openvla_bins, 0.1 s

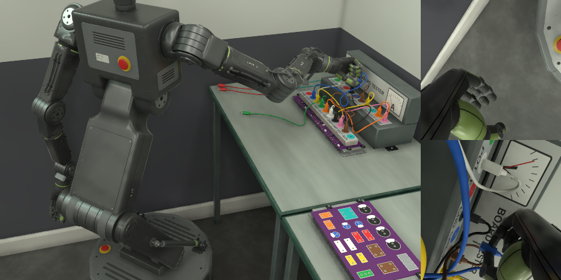R 563 -212 1616, 70 62 -36, 68 -40 61, 2, tips 19 34 107, 18 56 108, 6 45 62, -10 43 56, -22 42 50. L -597 319 1748, -6 96 -27, 30 -24 -92, 36, tips 15 -21 124, 21 -72 126, 4 -73 125, -12 -73 122, -27 -75 109. Base. Camera 1668, -1 -83 -55

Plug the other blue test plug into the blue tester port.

128 129 128 128 128 128 1 128 128 128 128 128 128 128 128 128 128 128 128 129 128 129 128 128 128 128 128 128 97 128 128 128 128 128 128 128 128 128 128 128 128 128 128 128 128 128 128
